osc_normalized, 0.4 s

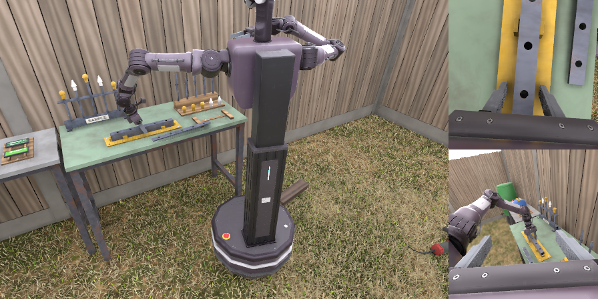R 315 60 1289, -1 98 -21, 100 -1 -10, 110. L 332 591 811, 10 -33 -94, -95 -30 0, 54. Base. Camera -1142 411 1615, 81 -16 -56, -20 -98 0

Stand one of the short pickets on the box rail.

[0.000, 0.002, 0.000, 0.000, 0.000, 0.000, -1.00, 0.011, 0.004, 0.168, -0.001, -0.005, -0.001, 0.02, 0.000, 0.000, 0.000]
